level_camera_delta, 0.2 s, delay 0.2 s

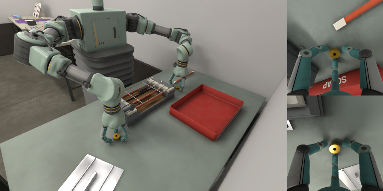R -101 506 411, 1 100 0, 17 0 -98, 44, tips 0 -31 146, 27 15 147, -25 15 146. L 240 506 821, 1 100 0, 72 0 69, 44, tips 0 29 147, 26 -16 147, -26 -15 146. Base. Camera 525, 2 58 82, 100 -3 0

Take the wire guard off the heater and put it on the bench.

R500486500500500500494t500504500i496499499m502499500 L500491500500500500502t500502500i500500500m500500500 B500500500
